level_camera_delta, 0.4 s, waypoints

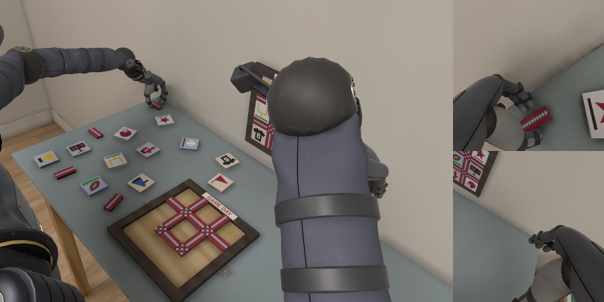R 153 343 335, 0 100 0, 78 0 62, 96, tips 15 -12 123, 21 106 124, 4 106 125, -13 107 122, -28 104 102. L -215 701 1151, 0 100 0, -68 0 -74, 31, tips 15 -24 125, 24 -70 125, 7 -70 125, -10 -41 66, -21 -39 59. Camera 721, 4 62 78, 100 -7 0

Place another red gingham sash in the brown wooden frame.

R500500500t500500500 L500504500500500500485t500492500i500508500m500508500r500500500l501500500
